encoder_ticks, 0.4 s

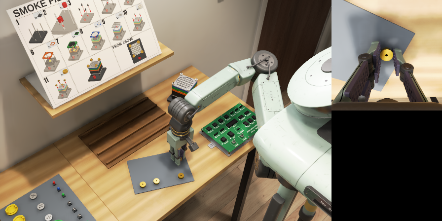R joints 45 105 -80 136 -72 86 -88, 518 142 27, 0 0 -100, 0 -100 0, 21. Torso joints 569. Base. Camera -129 732 1164, 54 -44 -71, -62 -78 1
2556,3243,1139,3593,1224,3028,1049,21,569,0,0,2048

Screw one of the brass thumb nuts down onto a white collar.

2558,3252,1164,3586,1248,3041,1044,14,569,0,0,2048
